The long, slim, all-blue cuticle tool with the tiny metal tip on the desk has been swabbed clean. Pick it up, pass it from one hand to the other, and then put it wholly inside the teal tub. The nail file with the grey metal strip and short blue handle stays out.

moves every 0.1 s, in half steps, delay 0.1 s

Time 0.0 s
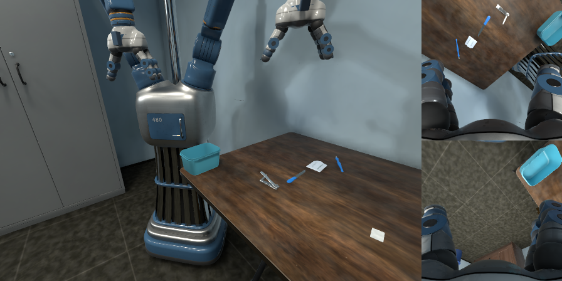C521 R444502399500600500598500479115t500428616i515570617m485570617e406419460 L554494386500600500402500521115t500572616i515429617m485429617e525416454

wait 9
L501502501i500501500m500501500
L511514503t500495500i500506500m500506500
L523532505500502500500t500488500i500512500m500512500
L538552509t500488500i500511500m500511500
L551566513500504500500t500490499i500511499m500511499
L563578516500504500500t500490499i500511499m500511499
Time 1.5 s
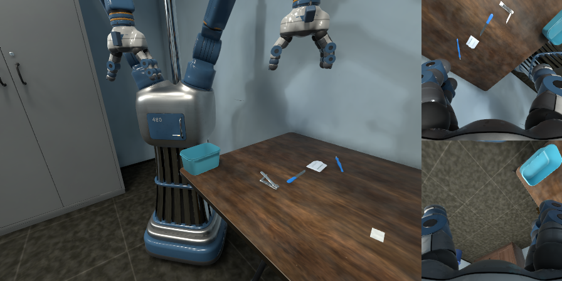C521 R444502399500600500598500479115t500428616i515570617m485570617e406419460 L560503387500600500403500522098t500561616i515441618m485441618e528420450

L568586516500506500500t500489500i500511500m500511500
L572588517499506499500t500488498i500512497m500512497
L572588517499506499500t500488496i500512495m500512495
L571588519499508499500t500488494i500513493m500513493
L571588519497508500500t500487493i500513494m500513494
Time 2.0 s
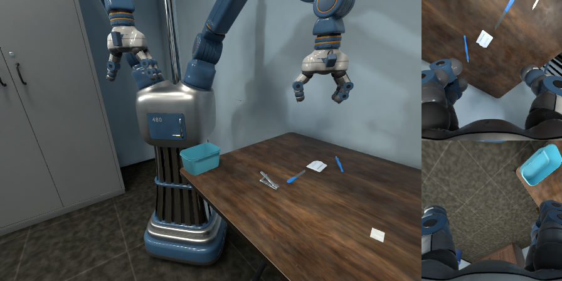C521 R444502399500600500598500479115t500428616i515570617m485570617e406419460 L579527392500600501404500528065t500545614i515458614m485458614e538433442

L572590517499506501500t500488495i500512496m500512496
L568592516500506500500t500489497i500512498m500512498
L564594514499506499500t500490499i500511499m500511499
L560594513499506499500t500488500i500511500m500511500
L548588513t500497499i500502499m500502499
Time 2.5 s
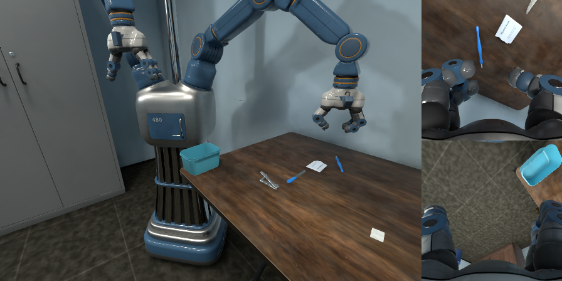C521 R444502399500600500598500479115t500428616i515570617m485570617e406419460 L598553396500600500406499534032t500529608i515474609m485474609e552456437

L536578509t500493496i500506497m500506497
L520560505t500496500i500504500m500504500
L507540501t500495498i500504499m500504499
L503520500t500500501i500500501m500500501
Lt500499500i500501500m500501500
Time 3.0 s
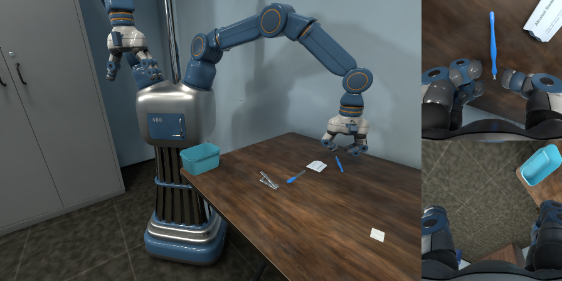C521 R444502399500600500598500479115t500428616i515570617m485570617e406419460 L605570398500600500406499535018t500521607i515480608m485480608e556470437

Lt500494497i500505498m500505498
Lt500499500i500501500m500501500
Lt500496498i500503498m500503498
Lt500502502i500498501m500498501
L499506501t500502502
L497518500500502500500i500498502m500498502
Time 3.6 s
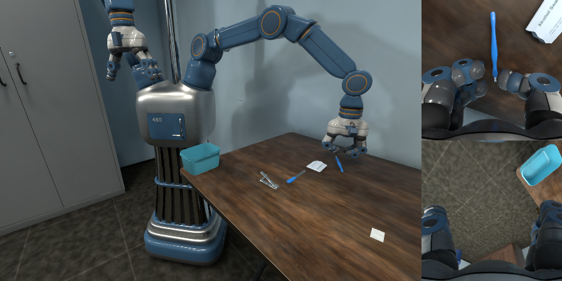C521 R444502399500600500598500479115t500428616i515570617m485570617e406419460 L605570398500600500406500535014t500518606i515482608m485482608e556470437

L497526500
L499526501
L499524501
L500518500
L500512500
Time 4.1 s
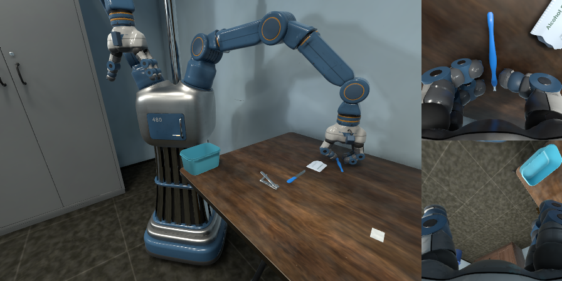C521 R444502399500600500598500479115t500428616i515570617m485570617e406419460 L604577398500600500407500536017t500520608i515481609m485481609e556475436

L501508501
hold
Lt500501501
Lt500501502
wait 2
L501504501t500496501i500505500m500505500
hold
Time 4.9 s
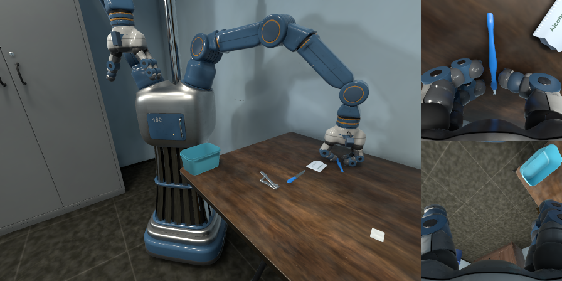C521 R444502399500600500598500479115t500428616i515570617m485570617e406419460 L604577398500600500407500536016t500519607i515481610m485481610e556476436

L501504501t500496501i500505500m500505500
L501502501t500496501i500506502m500506502
Lt500496500i500507502m500507502
Lt500495500i500507501m500507501
L499502501t500495500i500506499m500506499
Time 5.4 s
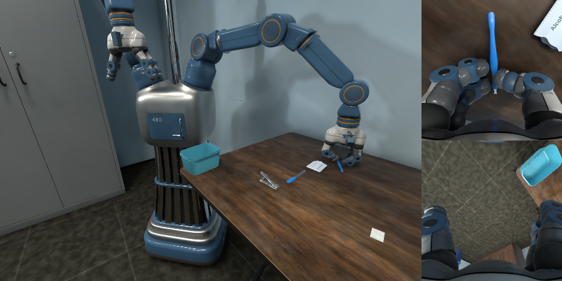C521 R444502399500600500598500479115t500428616i515570617m485570617e406419460 L605577398500600500407500536000t500513608i515490612m485490611e557475436

L497502503500500500500t500495500m500504499
L499502501t500500499i500501500m500501500
Lt500499498i500502499m500501499
hold
Li500501499
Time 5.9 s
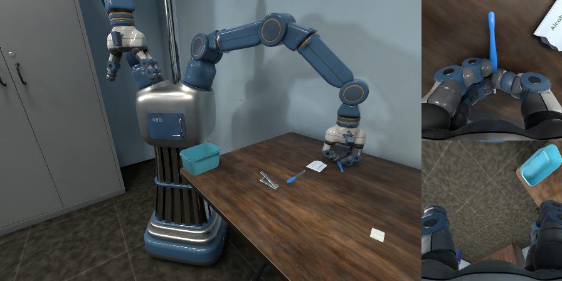C521 R444502399500600500598500479115t500428616i515570617m485570617e406419460 L604577398500600500407500536000t500511608i515492611m485492611e556475436

hold
R508502500500500497500t500504500i500495500m500495500 L499500501
R523506497497498492500t500511500i500489500m500489500 L499492501
R541514489494494486500t500511500i500489500m500489500 L497478500
R558520486493492482500t500510499i500490499m500490499 L493458499t500498498i500502499m500502499
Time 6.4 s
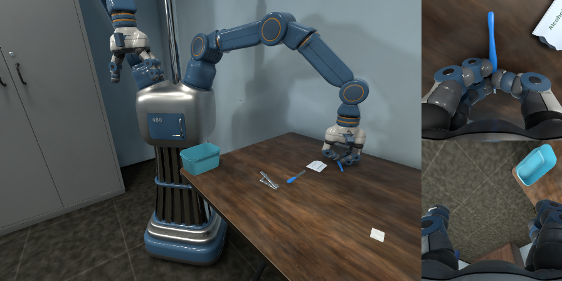C521 R449504398506600498598494481102t500437617i515561618m485561618e406420458 L604575398500600500407500536000t500511607i515492611m485492611e556473436

R575524483491492475500t500510499i500490499m500490499 L476440499500500503500
R587526479490490470500t500511500i500489500m500489500 L450426497500498511500
R593528479488490469500t500511500i500488500m500488500 L425424494499496524500
R597530477488490466500t500512500i500488500m500488500 L402434492498494534500
R599530476488488466500t500511500i500488500m500488500 L388446492498492542500
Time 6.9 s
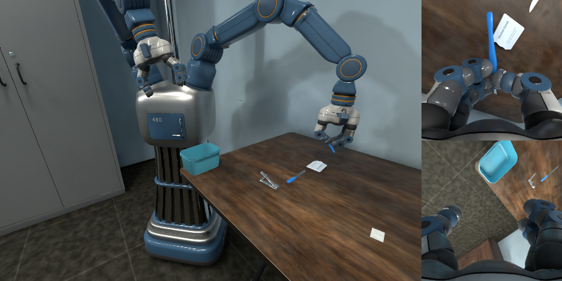C521 R472511392533594491594467492072t500452616i515546618m485546618e409428450 L588557397485599498407486533000t500511607i515492611m485492611e552455439

R597530474488488466500t500512500i500488500m500488500 L381456491499490550500
R599530476488490466500t500512500i500488500m500488500 L381464491500490552500
R597532477487490468500t500512500i500488500m500488500 L381468491498490554500
R596534479487488468500t500513500i500487500m500487500 L381468491497490552500
R594534477488488466500t500504499i500497499m500497499 L378466491495490551500
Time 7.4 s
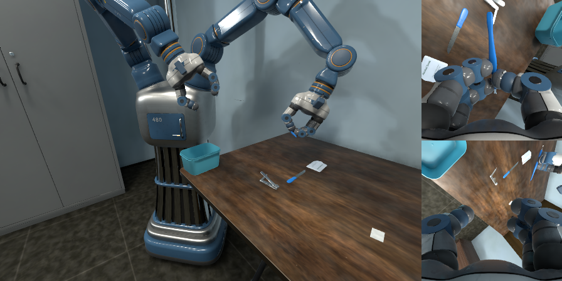C521 R499520385560579487580440506039t500468616i515530618m485530618e413445438 L556547394443582493420446526000t500511607i515492611m485492611e552449442

R586536480490490468500t500510496i500492497m500492497 L382466492497492547500
R575536483488492472500t500505500i500495500m500495500 L392466491499494538500
R558530486491494478500t500506498i500495499m500495499 L412470493498494528500
R541524492494496483500t500511495i500491496m500491496 L438476495499496518500
R523516497496498490500t500499500i500500501m500500501 L463484498500498511500
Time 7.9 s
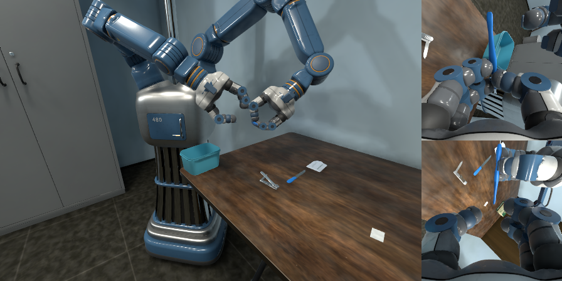C521 R517529381577562486563424517021t500478614i515522616m485522616e417467430 L530539392421561488438425523000t500511607i515492611m485492611e552446444

R510506498t500504499i500496499m500496499 L484492499
Rt500496503i500503502m500503502
Rt500500501i500499500m500499500
Rt500506498i500494498m500494498 L500500500
R504504501501498499500t500502501i500497501m500497501
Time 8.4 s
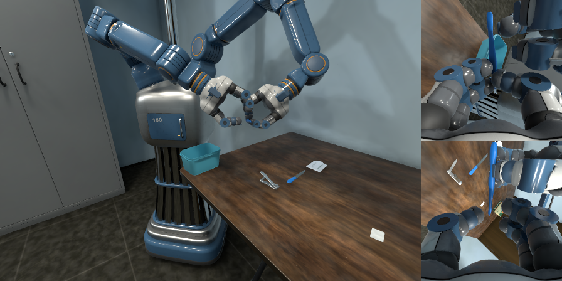C521 R519530381578560486562424518018t500480614i515520616m485520616e417469430 L528538392420559488440423523000t500511607i515492611m485492611e552446444

R514514500504496499500t500501502
R518520498507496501500t500500503i500498502m500498502
R517518497t500502502i500496501m500496501
R511512500503498500500t500504500i500495500m500495500
Rt500506500i500493502m500493502
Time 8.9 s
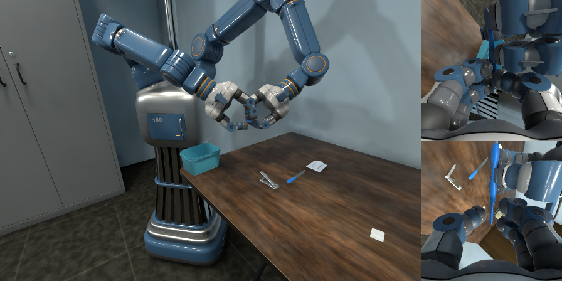C521 R522534380579561491562423516011t500483616i515516618m485516618e422475430 L528538392420559488440423523000t500511607i515492611m485492611e552446443

R500500500t500506499i500493502m500493502
Rt500506500i500492501m500492501
Rt500506500i500494499m500493499
Rt500502499i500496498m500497498
Rt500502497i500495497m500497498
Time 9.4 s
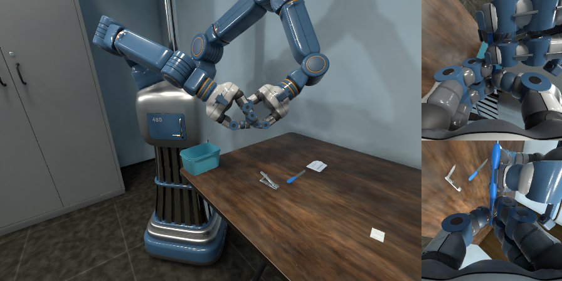C521 R522534380579561491561423516000t500488617i515511621m485510620e422475430 L528538392420559488440423523000t500511607i515491612m485493611e552446443

Ri500497498
Rt500503497i500498498m500499499 Lt500498499i500503498m500502499
hold
hold
Lt500499500i500502499m500501500
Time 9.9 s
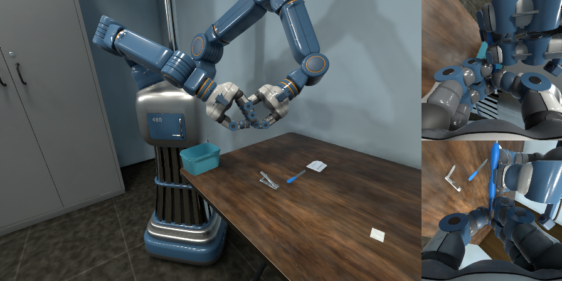C521 R523534380579561491561423516000t500488615i515510620m485509619e422475430 L528538392420559488440423523000t500511607i515491612m485493611e552446443

Lt500500499i501500500m500499500
Lt500501499i500498498
Lt500502499i500496497m500497499
Lt500503500i500495499m500496498
Lt500508501i500491499m500490498
Lt500513501i500486500m500483501
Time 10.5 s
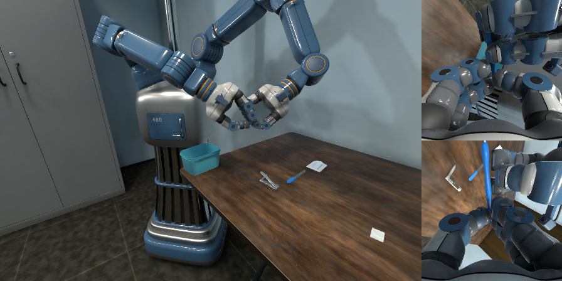C521 R522534380579561491561423516000t500488615i516508620m485510620e422475430 L528538392420559488440423523002t500513607i515488610m485490609e552446443

Ri499501500 Li500489500m500486501
hold
Li500496500m500496500
Lt500502500
hold
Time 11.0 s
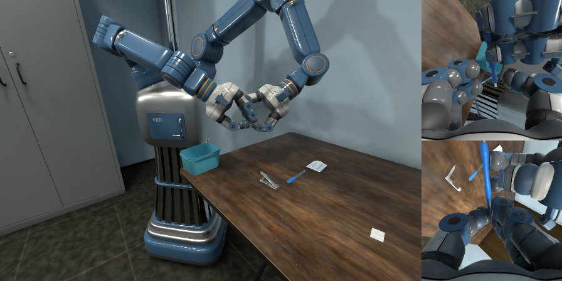C521 R523534380579561491561423516000t500488615i515508620m485510620e422475430 L528538392420559488440423523027t500526608i515476609m485476610e552446443

L509494503
L523482505
L526480505
Re497510497 L514490503
Re493518496
Re490522496
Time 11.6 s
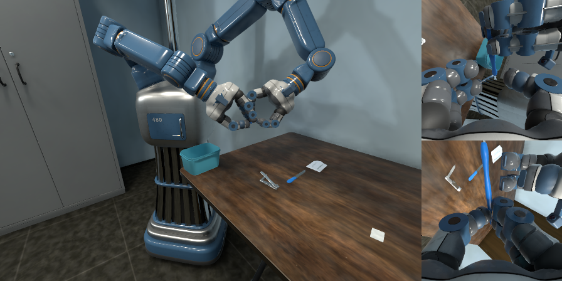C521 R523534380579561491561423516000t500488615i515508620m485510620e421477429 L532535393420559488440423523028t500526608i515475609m485476610e552445445

R499500501500502503500 L506496503
R489502506499506507500e489488500 L533482506
R479502513497512511500e489456503 L561470509
R468506519497520517500 L577470513
R464506523496526524500 L582474516
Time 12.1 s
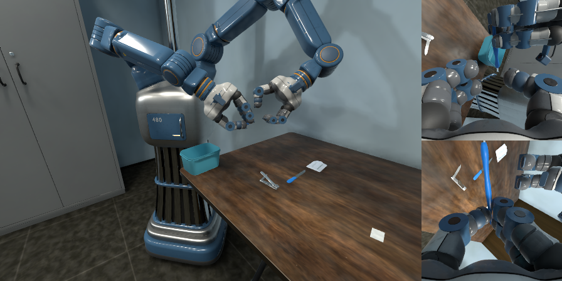C521 R519535382574566485567427512000t500488615i515508620m485510620e419468430 L541530394420559488440423523028t500526608i515475609m485476610e554445447

R461506523496532530500 L578480514
R461502520496536533500 L565482510
R464500518496538533500 L548486508
R465500516494538533500 L533490506
R465500516494538533500 L516494504
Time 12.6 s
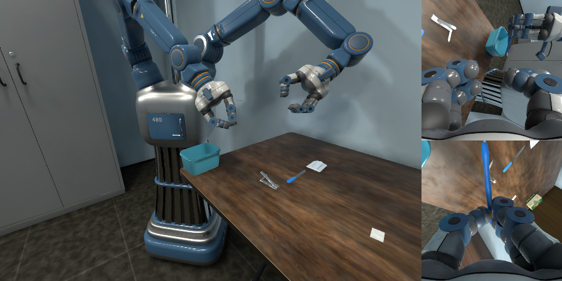C521 R509536387545581463585448490000t500488615i515508620m485510620e444440449 L559526397420559488440423523028t500526608i515475609m485476610e558450449

R468498516495536534500
R469502518495536534500
R468504519495538534500
R468504519495538534500
R468506519495536534500
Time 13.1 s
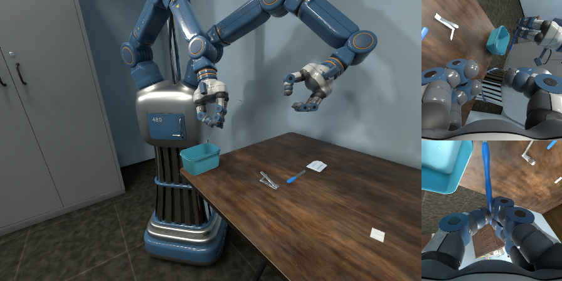C521 R499536392504587450589474461000t500488615i515508620m485510620e468439470 L560525397420559488440423523028t500526608i515475609m485476610e558450449

R464510520495536534500
R462514522495536534500
R464520520495532531500
R468524519498526526500
R476528513497518517500
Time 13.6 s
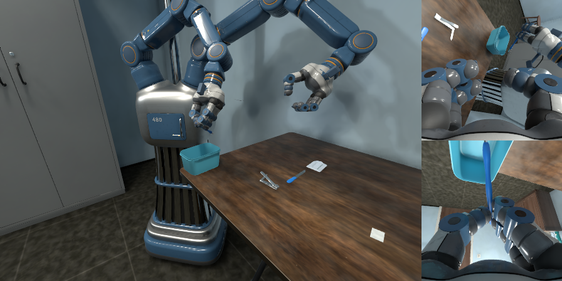C521 R489540397463579451576496435000t500488615i515509620m485510620e480452478 L560525397420559488440423523028t500526608i515475609m485476610e558450449

R486528509497510509500
R494516506
R499504501
hold
hold
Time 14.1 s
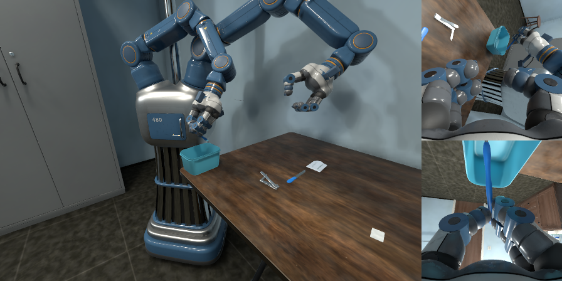C521 R487544398456576453572499430000t500488615i515509620m485510620e482456478 L560525397420559488440423523028t500526608i515475609m485476610e558450449

hold
hold
Re490492487
R499502501
R499512501499504501500e497506489
R500524503497508500500
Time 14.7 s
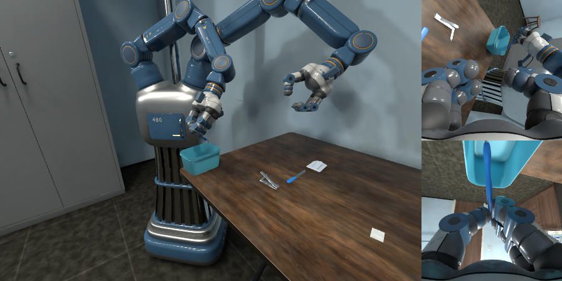C521 R487546399455576454571499430000t500488615i515509620m485510620e481456476 L560525397420559488440423523028t500526608i515475609m485476610e558450449

R501532501494512500500
R500536503494514500500
R500538503494512500500
R500542503494510500500e501536484
R500540500
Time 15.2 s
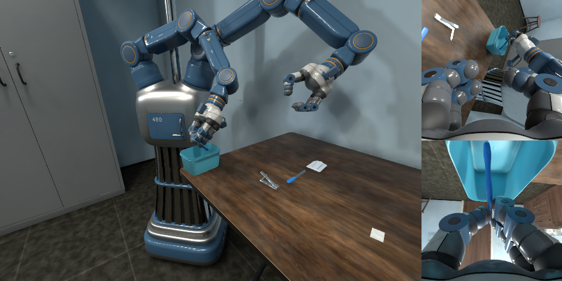C521 R487556399449574455563496422000t500488615i515509620m485510620e483466473 L560525397420559488440423523028t500526608i515475609m485476610e558450449

R500532500
R501524501e498516490
R500518503
hold
R500502500
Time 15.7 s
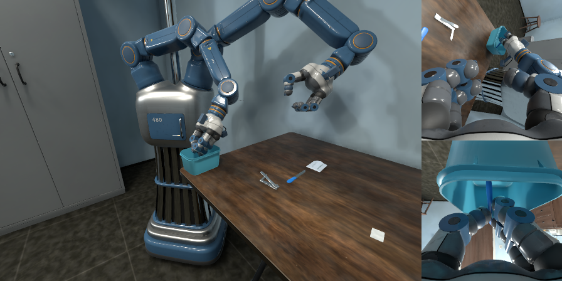C521 R487562399449574455562495422000t500488615i515509620m485510620e482470471 L560525397420559488440423523028t500526608i515475609m485476610e558450449

hold
hold
Rt500502499m500499500
Rt500501500m500499500
Rt500499500i500502499m500504499
Rt500498500i500504498m500503497
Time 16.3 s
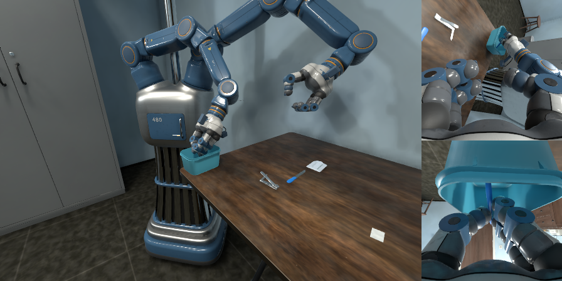C521 R487562399449574455563495422000t500488615i515509620m485511620e482470471 L560525397420559488440423523028t500526608i515475609m485476610e558450449

Rt500497500m500504498
Rt500496500i500508499m500505499
Ri500510501
Rt500497501i500506500
Ri500503499
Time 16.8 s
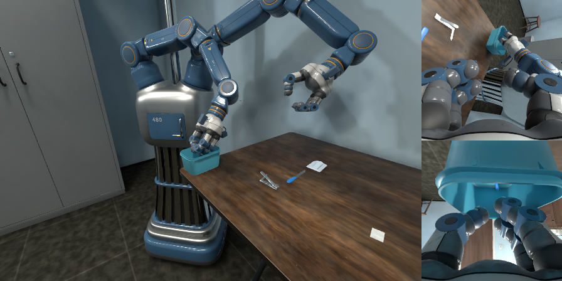C521 R487562399449574455563495422008t500484615i515515619m485515618e482470471 L560525397420559488440423523028t500526608i515475609m485476610e558450449

hold
Rt500499500
hold
R500492500
R500478500t500499500
R497460500
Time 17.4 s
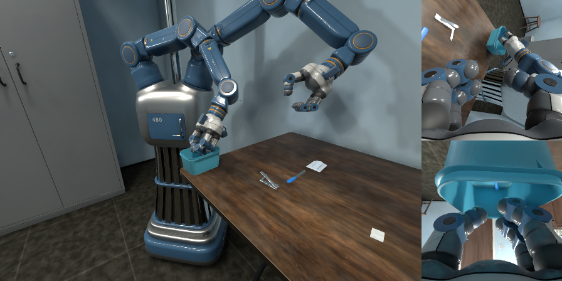C521 R487561399449574455563495422011t500482616i515516617m485516618e482468471 L560525397420559488440423523028t500526608i515475609m485476610e558450449

R492444500
R482430499
R469422495
R459422494
R453430494
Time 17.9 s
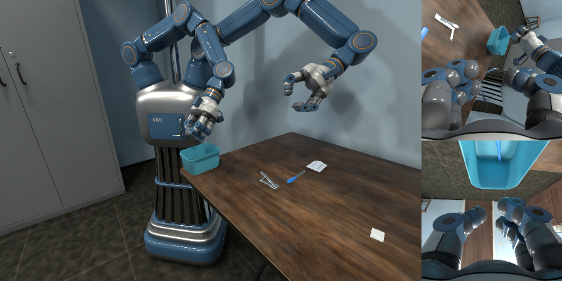C521 R482543398450574455563495422012t500482616i515516617m485516618e478451474 L560525397420559488440423523028t500526608i515475609m485476610e558450449

R457442495
R467454496
R482470499
R493486499
hold
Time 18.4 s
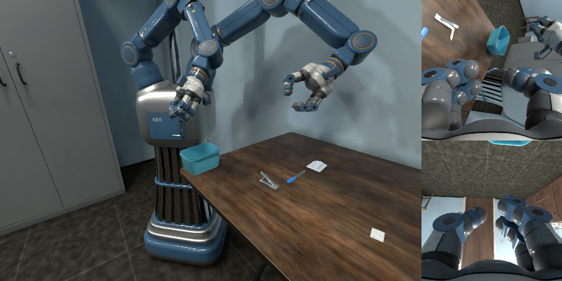C521 R473531397450574455563495422012t500482616i515516617m485516618e473442475 L560525397420559488440423523028t500526608i515475609m485476610e558450449

hold
hold
hold
hold
hold
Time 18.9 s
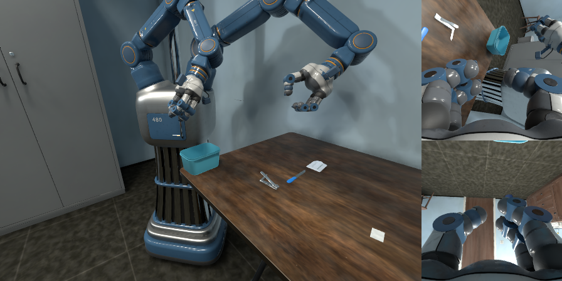C521 R473531397449574455563495422012t500482616i515516617m485516618e473442475 L560525397420559488440423523028t500526608i515475609m485476610e558450449

hold
hold
hold
hold
hold
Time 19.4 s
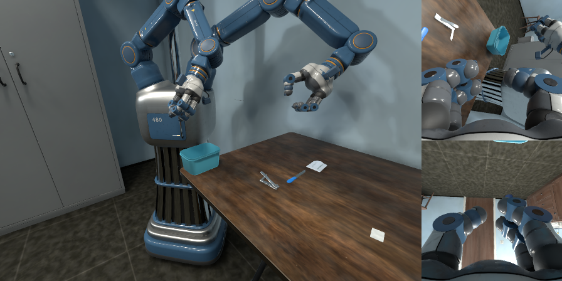C521 R473531397449574455563495422012t500482616i515516617m485516618e473442475 L560525397420559488440423523028t500526608i515475609m485476610e558450449

done
